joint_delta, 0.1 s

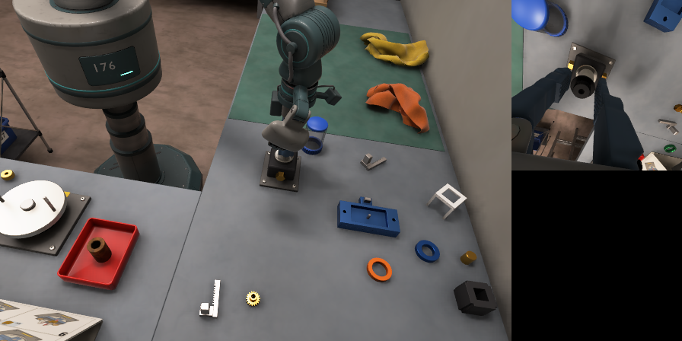R joints -21 58 71 0 51 146, 671 242 901, 0 0 -100, 82 -57 0, 42. Torso joints 248. Camera 1030 -79 1390, -53 36 -77, 50 86 6

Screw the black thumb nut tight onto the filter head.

R493510478500513197506
